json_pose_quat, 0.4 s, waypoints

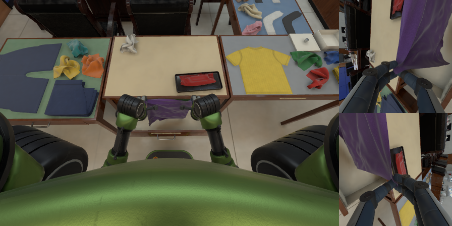R 415 -130 977, 75 0 -67, 66 -9 74, 0, tips 0 -5 146, 12 4 147, -12 3 147. L 414 137 977, 75 1 -67, -66 -9 -74, 0, tips 0 6 146, 12 -4 148, -12 -1 147. Base. Head 0 69. Camera 87 0 1638, 36 0 -93, 0 -100 0
{"right": {"position": [0.415, -0.130, 0.977], "rotation": [0.276, 0.672, 0.618, 0.301], "gripper": 0.000, "thumb": [0.000, -0.005, 0.146], "index": [0.012, 0.004, 0.147], "middle": [-0.012, 0.003, 0.147]}, "left": {"position": [0.414, 0.137, 0.977], "rotation": [0.278, -0.674, 0.615, -0.299], "gripper": 0.000, "thumb": [0.000, 0.006, 0.146], "index": [0.012, -0.004, 0.148], "middle": [-0.012, -0.001, 0.147]}, "base": [0.000, 0.000, 0.000], "head": [0.000, 1.198]}

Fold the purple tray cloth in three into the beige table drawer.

{"right": {"position": [0.406, -0.131, 0.959], "rotation": [0.258, 0.681, 0.625, 0.282], "thumb": [0.000, 0.010, 0.138], "index": [0.012, -0.009, 0.141], "middle": [-0.012, -0.008, 0.142]}, "left": {"position": [0.405, 0.137, 0.959], "rotation": [0.258, -0.684, 0.621, -0.283], "thumb": [0.000, -0.008, 0.139], "index": [0.012, 0.010, 0.141], "middle": [-0.012, 0.011, 0.141]}}
